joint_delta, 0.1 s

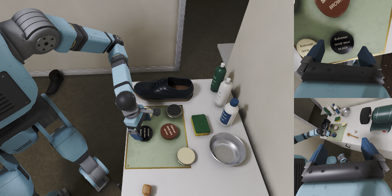R joints 50 20 -30 110 -99 79 4, 564 -48 421, 13 88 -47, 89 -31 -34, 94. L joints -21 50 -5 131 -152 84 58, 363 421 54, 29 12 -95, 41 -91 0, 94. Torso joints 404. Camera 718 160 781, -49 42 -77, 70 71 -6

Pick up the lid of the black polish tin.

R500500500499500500500500 L505493489478491483493500
